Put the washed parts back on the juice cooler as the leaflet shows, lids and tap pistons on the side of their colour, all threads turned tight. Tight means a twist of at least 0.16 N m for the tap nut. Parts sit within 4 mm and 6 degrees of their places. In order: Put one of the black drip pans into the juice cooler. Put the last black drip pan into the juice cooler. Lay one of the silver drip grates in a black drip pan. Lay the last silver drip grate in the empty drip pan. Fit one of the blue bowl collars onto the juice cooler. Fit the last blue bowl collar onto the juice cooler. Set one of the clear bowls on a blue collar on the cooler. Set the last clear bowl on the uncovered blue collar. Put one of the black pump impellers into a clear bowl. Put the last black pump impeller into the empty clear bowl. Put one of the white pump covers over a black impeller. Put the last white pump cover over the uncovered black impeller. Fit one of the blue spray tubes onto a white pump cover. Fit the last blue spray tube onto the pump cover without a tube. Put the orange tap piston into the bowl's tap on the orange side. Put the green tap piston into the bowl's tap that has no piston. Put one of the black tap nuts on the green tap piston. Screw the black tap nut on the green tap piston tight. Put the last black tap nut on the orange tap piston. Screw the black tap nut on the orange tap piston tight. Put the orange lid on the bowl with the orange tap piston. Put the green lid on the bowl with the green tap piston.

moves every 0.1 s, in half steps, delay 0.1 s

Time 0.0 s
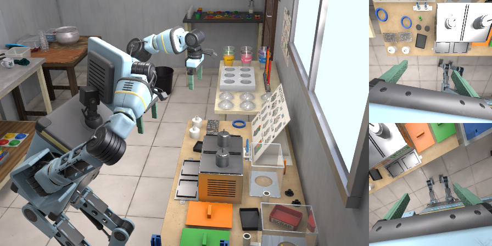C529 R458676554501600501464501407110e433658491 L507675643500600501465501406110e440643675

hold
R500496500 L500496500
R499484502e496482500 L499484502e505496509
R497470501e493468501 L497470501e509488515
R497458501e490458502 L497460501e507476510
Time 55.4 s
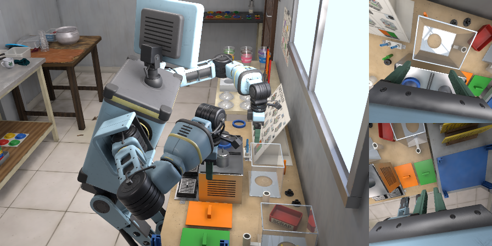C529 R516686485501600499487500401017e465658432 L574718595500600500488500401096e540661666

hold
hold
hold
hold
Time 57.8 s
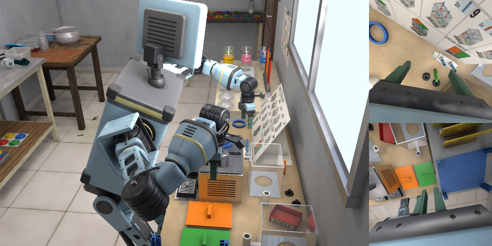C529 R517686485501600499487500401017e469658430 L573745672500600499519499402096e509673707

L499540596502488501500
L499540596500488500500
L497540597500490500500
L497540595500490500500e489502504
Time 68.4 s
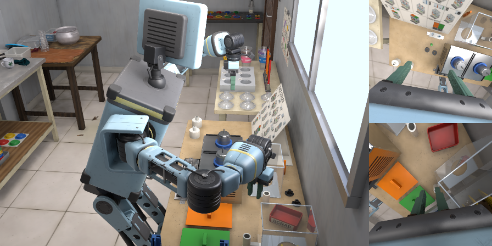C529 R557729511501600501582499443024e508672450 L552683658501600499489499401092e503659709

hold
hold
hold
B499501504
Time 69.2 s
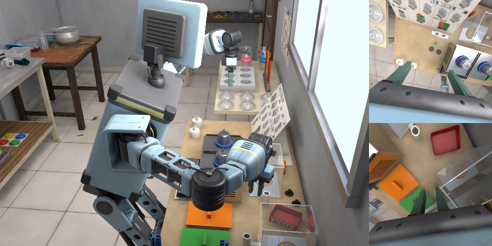C529 R559729516501600501584500446024e513672455 L548682666500600501492501400092e497659713

B494514563
B493516569
B492516571
B493515569
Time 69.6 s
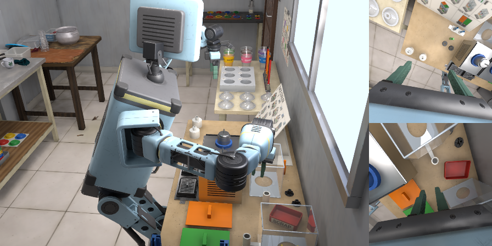C529 R566729546501600501593500463024e532672476 L527682691500600501511501401092e468659727

B494514563
B494512554
B495510543
B497507530
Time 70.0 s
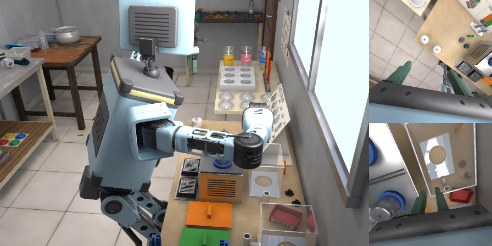C529 R567729577501600501598499482024e547672502 L500682711500600500530500405092e435659735

B499503516
hold
hold
hold
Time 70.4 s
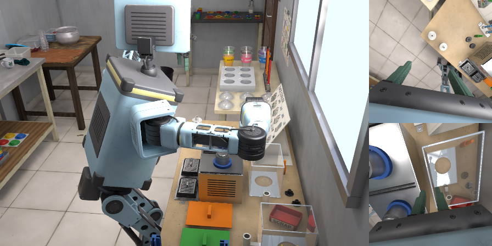C529 R566729586501600501599499488024e551672510 L491682716501600500536500407092e425659736

hold
R499502502
R502520501
R504540502
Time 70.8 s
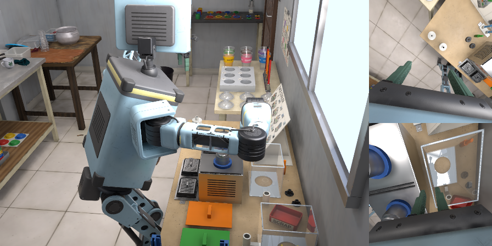C529 R566729586501600501599499488024e551672510 L492682716500600501536500407092e425659736

R501554503
R499560502
R499560502
R500556500
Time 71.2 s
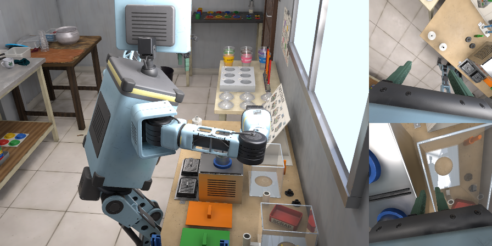C529 R567740586501600501599500488024e551677511 L492682716500600501536500407092e425659736

R500542500500502500500
R500526500
R500516500e501500503
R500510500500500500476
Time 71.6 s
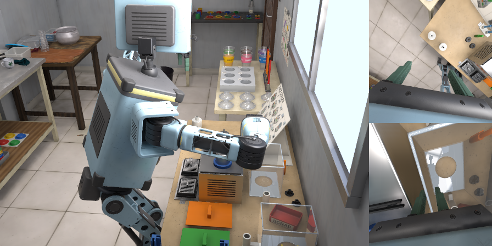C529 R567749586500600501599500487024e551682512 L492682716500600501536500407092e425659736

hold
R500500500
hold
R500496500
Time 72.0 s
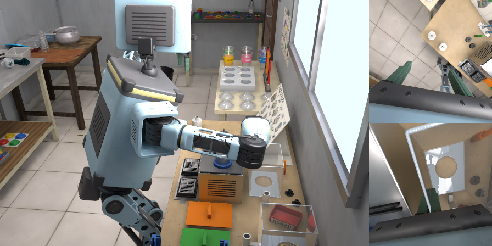C529 R567751586501600501599500487004e551682512 L492682716500600501536500407092e425659736

R500474500
R500444500
R502414501
R500396500
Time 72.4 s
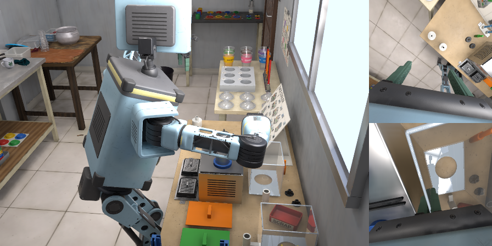C529 R567745586499600501599501487004e551680511 L492682716500600501536500407092e425659736

R502390501e500448496
R502392501e500446500
R499392502e499450502
R499394502e498452504
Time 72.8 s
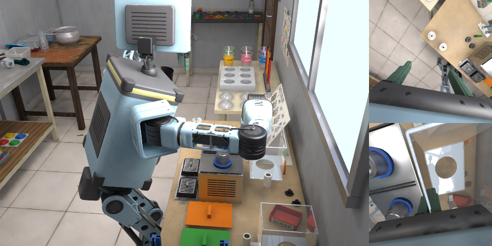C529 R567722586499600501599501487004e551669510 L492682716500600501536500407092e425659736

R502392501e498452505
R500398500e497454507
R490408502499512497500e496456509
R479424504499528497500e494456508
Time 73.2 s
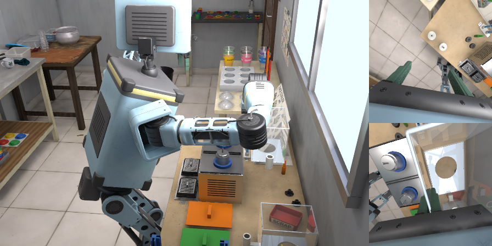C529 R566700586499600501599501487004e550659512 L492682716500600501536500407092e425659736

R464438506497544497500
R456446507496556498500
R453460508497560501500
R453470508497560501500
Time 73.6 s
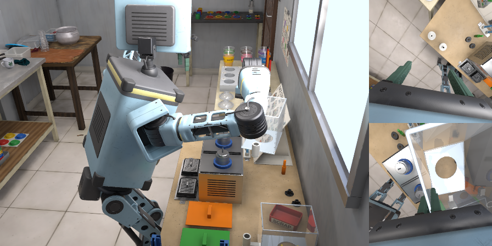C529 R559685587499600499590500456004e549651514 L492682716500600501536500407092e425659736

R453480508496558498500
R453486508496560498500e493474506
R452494509497560501500e492474503
R452500509497560503500e493478501
